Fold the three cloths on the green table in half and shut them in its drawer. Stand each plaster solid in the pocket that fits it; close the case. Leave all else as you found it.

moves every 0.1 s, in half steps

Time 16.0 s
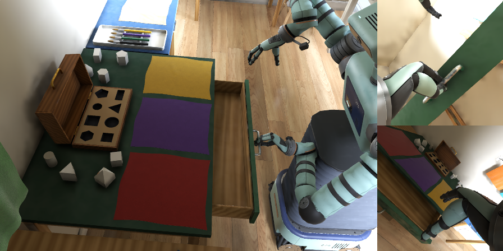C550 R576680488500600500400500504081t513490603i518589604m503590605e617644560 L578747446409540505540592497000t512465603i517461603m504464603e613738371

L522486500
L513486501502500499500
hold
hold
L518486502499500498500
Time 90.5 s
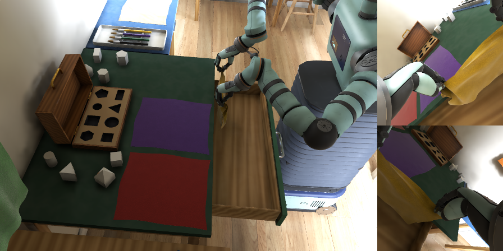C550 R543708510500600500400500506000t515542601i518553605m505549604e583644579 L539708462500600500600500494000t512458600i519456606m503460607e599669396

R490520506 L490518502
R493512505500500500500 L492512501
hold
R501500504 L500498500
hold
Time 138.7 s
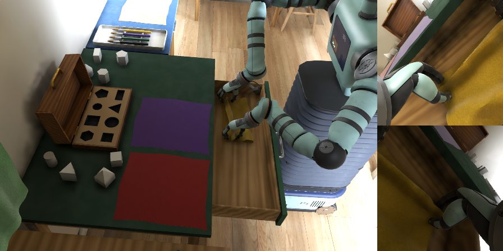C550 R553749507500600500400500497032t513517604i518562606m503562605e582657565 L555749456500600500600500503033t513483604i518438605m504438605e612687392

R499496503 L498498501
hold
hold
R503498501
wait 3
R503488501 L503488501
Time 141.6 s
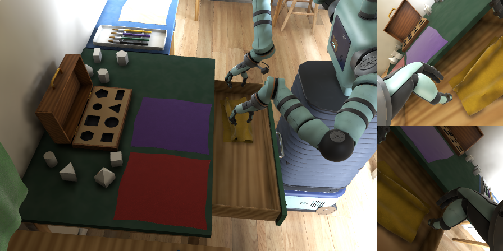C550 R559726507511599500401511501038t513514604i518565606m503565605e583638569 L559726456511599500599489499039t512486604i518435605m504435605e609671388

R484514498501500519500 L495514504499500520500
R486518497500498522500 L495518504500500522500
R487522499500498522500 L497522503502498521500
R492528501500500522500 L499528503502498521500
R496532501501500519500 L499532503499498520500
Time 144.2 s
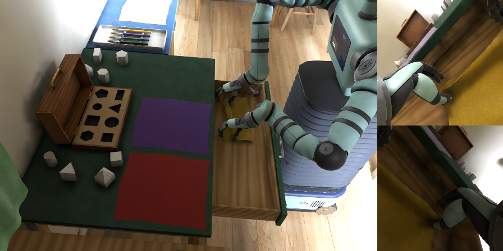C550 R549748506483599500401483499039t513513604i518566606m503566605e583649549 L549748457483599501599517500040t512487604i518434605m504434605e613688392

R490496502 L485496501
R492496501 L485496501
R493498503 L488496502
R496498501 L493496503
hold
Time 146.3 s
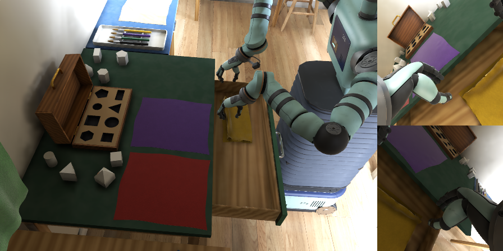C550 R549717507511599500401511504036t513515604i518564605m503564605e587623561 L546717456511599500599489496036t513485604i518436605m504436605e604665391

R452458508500502483500 L450458504498502484500
R449472507499502485500 L446470506499502487500
R452482508498502490500 L448480505498502490500
R464488505500502494500 L461488504500502494500
R478492504 L476492505
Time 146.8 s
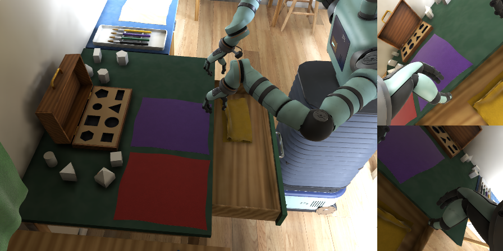C550 R536710508524597499403524506036t513515604i518564605m503564605e586626562 L533710457524597499597476494036t513485604i518436605m504436605e595662399

R491496504499500498500 L490496502500500500500
hold
hold
hold
R513498499501500502500t500501500 L513498501t500497500i500502500m500501500
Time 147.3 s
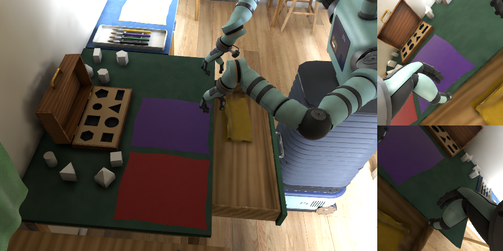C550 R534710508525597499403525506036t513515604i518564605m503564605e585627562 L531710457524597499597476494036t513485604i518436605m504436605e594662400

R525502497500498504500t501510498i500494499m500497499 L526500501499498503500t501487498i499508499m500504499
R535506495500498506500t500502500i500498500m500498500 L539504500500498504500t500497500i500502500m500501500
R545510494500498506500t501509499i500495500m500497500 L549510500500498506500t501487497i500509498m500505499
R548518492500496506500t501519495i500488497m500493498 L553518499500496506500t499505501i500498500m500500501
R547528493500496506500t500502500i500498500m500499500 L552528501500496506500
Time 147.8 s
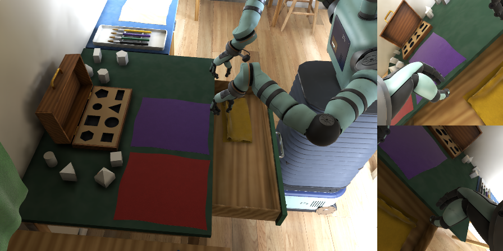C550 R543713506519598499402519504021t513525603i518557605m503560604e587624562 L542713456519598500598481496020t513475603i518444604m504440605e600663394

R540540493501498508500t499493502i500504501m500501501 L546538502499498509500i500495501
R532546494500498511500t499487503 L537546501500498511500
R524550495500498511500 L527552503502498510500
R516554496501498508500 L520554503501498508500
R510558498500498506500 L513556501500498506500
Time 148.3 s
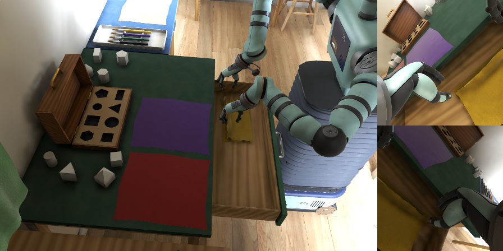C550 R551727504511599500401511502030t513518604i518561606m503561605e585630556 L550727457510599500599490498031t512482605i518439605m504439606e605670391

R505558502500500506500 L507556502500498506500
R503554503500500504500 L503554503500500504500
R503548501 L503550501
R503538501499500503500 L503538501
R503528501 L501528502
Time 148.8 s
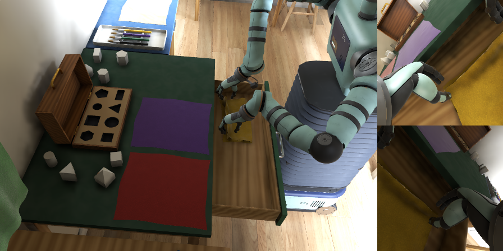C550 R551742504507600500400507501031t513518604i518561606m503561605e583641553 L551742457508600500600492499031t512482605i518439605m504439606e607680392

R503522503 L503522501
R501520504 L503520501
R501518502 L503518501
R503516501 L501516502
R503508501
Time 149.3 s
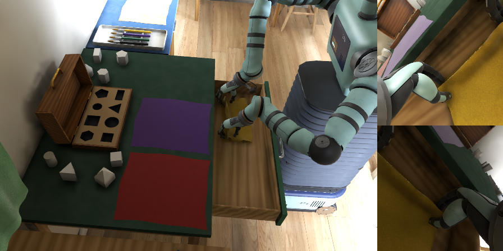C550 R551748504507600500400507501031t513518604i518561606m503561605e583647552 L551749457508600500600492499031t512482605i518439605m504439606e608684394

L503498501
L503496501
hold
Rt500503500i500496500m500497500 Lt501496500i500502500m500504499
Rt500505500i500494500m500495500 Lt501494500i500505500m500506499
Rt500505500m500495500 Lm500506500
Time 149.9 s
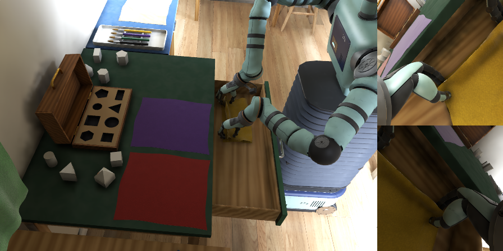C550 R551749504507600500400507501026t513520604i518558606m503559605e583647552 L551749457508600500600492499026t513480605i518441605m504442605e608684394

Rt500505500i500494500m500495500 Lt500495500i500505500m500505500
Rt500504500i500494500m500495500 Lt500496500i500505500m500504500
Rt500504500i500494500m500494500 Lt500496500i500505500m500505500
Rt500504500i500494500m500494500 Lt500496500i500505500m500505500
Rt500504500i500494500m500494500 Lt500496500i500505500m500505500
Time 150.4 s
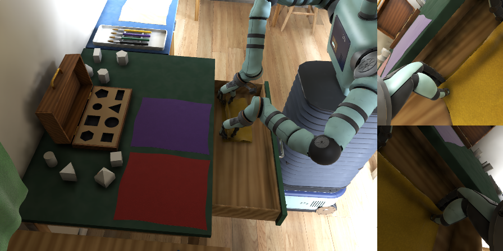C550 R551749504507600500400507502012t513526604i518550606m503551606e583647552 L551749457508600500600492499012t513473605i518448605m504449605e608684394

Rt500504500i500494500m500494500 Lt500495500i500505500m500505500
Rt500504500i500493500m500494500 Lt500495500i500505500m500505500
Rt500505500i500493499m500494500 Lt500495500i500505500m500505500
Rt500505500i500493498m500494499 Lt500495500i500505500m500505500
Rt500505500m500494499 Lt500495500i500506500m500505500
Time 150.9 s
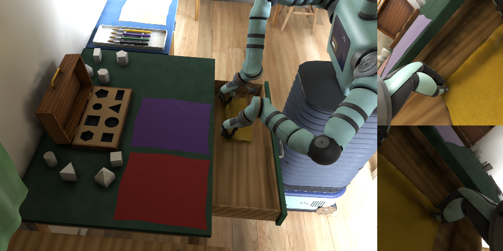C550 R551749504507600500400507502000t513530605i518543606m503542606e583647552 L551749457508600500600492499000t513467605i518455606m504456606e608684394

Rt500507499 Lt500494500i500506499m500505500
Rt501512496i499492497m500496498 Lt500493499i500507498m500505499
Rt503529486i497481490m501490494 Lt500487496i499508497m500504498
Rt506541474i495472482m502485490 Lt503471487i497519491m501509494
Rt508543471i494470480m502484490 Lt505458474i495528483m501514490
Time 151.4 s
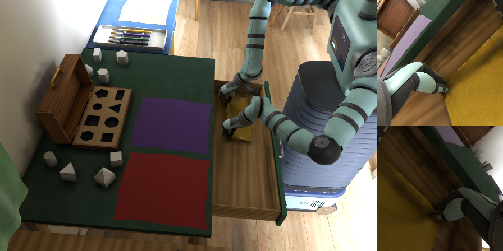C550 R551749504507600500400507502000t512532605i518541605m504540606e583647552 L551749457508600500600492499000t513466606i518456606m504459606e608684394

Lt507455469i495532480m501516490
Rt508542471
Li495531480
Rt508542471
Lm501513491
hold
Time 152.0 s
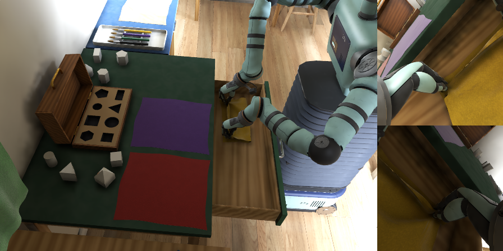C550 R551749504507600500400507502000t511533605i519540605m503540606e583647552 L551749457508600500600492499000t513464605i518457606m504462605e608684394

hold
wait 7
R503490501500500504500 L503490501500500504500
R503482501500500506500 L503482501499500509500
R503480501501498508500 L503480501500500511500
R503482503500500511500 L504480500502500510500
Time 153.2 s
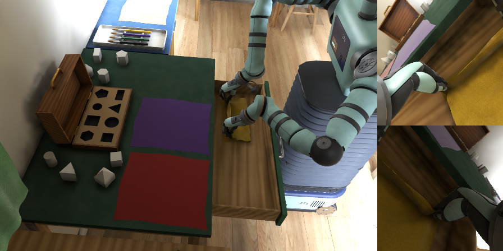C550 R551746504502600500400502501000t511533605i519540605m503540606e583645551 L551746457501600500600499499000t513464605i518457606m504462605e609683393

R503482503500500511500 L504482500501500508500
R503484501501500508500 L503484501499500509500
R503486501501500508500 L501484502500500511500
R503486503500500511500 L501484502500500511500e501496497
R503486501500500511500 L503486501499500509500
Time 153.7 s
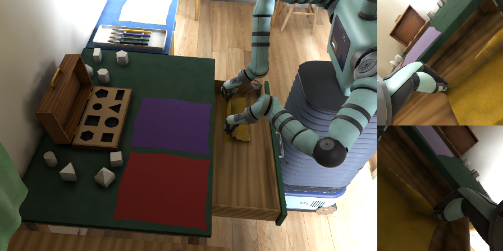C550 R551742504492600500400492501000t511533605i519540605m503540606e584642550 L551742457492600500600508499000t513464605i518457606m504462604e611683391

R501486502499500509500 L503488501499500509500
R501488502499500509500 L503488501500500511500
R501490502502500510500 L503488501500500511500
R503490501502500510500 L501490502502500510500
R503490501499500509500 L501490502501500508500
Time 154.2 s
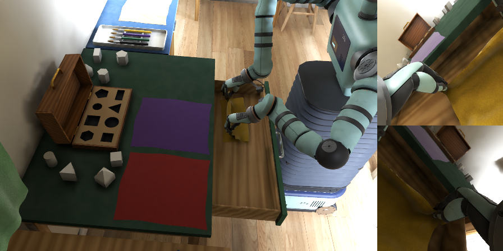C550 R551740504484599501401484501000t511533605i519540605m503540606e584640547 L550740457483599501599517499000t513464605i518458606m504462604e612684390

R501492504499500509500 L503492501499500509500
R501494504501500508500 L503494501499500509500
hold
hold
hold
R501498502 L501498502
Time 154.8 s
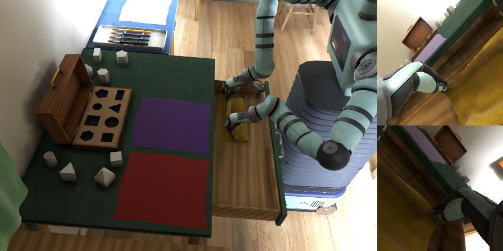C550 R551739504479598501402479501000t511533605i519540605m503540606e585640546 L550739457479598501598521499000t513464605i518458606m504462604e614685390

R498504501 L499502503
R496510501499500498500 L494508502499500498500
R494512502499500496500 L494512502500500496500
R494512502499500496500 L496512501500500496500
R499512503500500496500 L498510501500500496500
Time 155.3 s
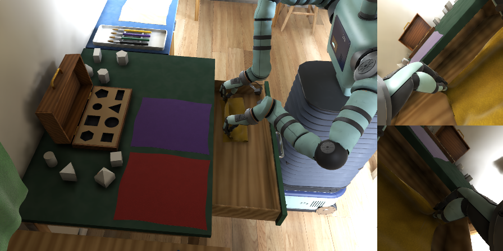C550 R549743504482598500402482501000t511533605i519540605m503540606e584643547 L549743457482598501598518499000t513464605i518458606m504462604e613686391

R503508501500500494500 L501508502500500494500
R504504500500500494500 L504506500500500494500
R505504502500500494500 L506504500500500494500
R507504502500500494500 L507504502500500494500
R507504502500500494500 L507502502500500494500
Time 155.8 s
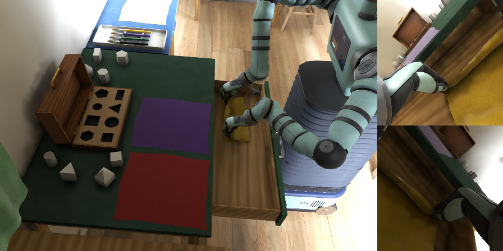C550 R550745504488599501401488501000t511533605i519540605m503540606e584645548 L550745457489599501599511499000t513464605i518457606m504462604e612686392

R510504503499500492500 L509502501500500494500
R510504503499500492500 L509504501500500494500
R509504501500500494500 L509504501500500494500
R509504501500500494500 L509504501500500494500
R509504501500500494500 L509504501499500492500
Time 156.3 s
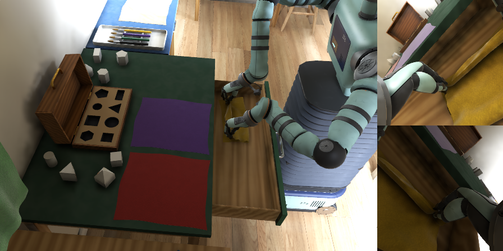C550 R552747504495600500400495501000t511533605i519540605m503540606e583646549 L552747457495600501600505499000t513464605i518457606m504462604e612685392

R509506501500500494500 L509506501499500492500
R509506501500500494500 L509508501500500494500
R509504501500500494500 L509504501499500496500
hold
L504498500499500498500
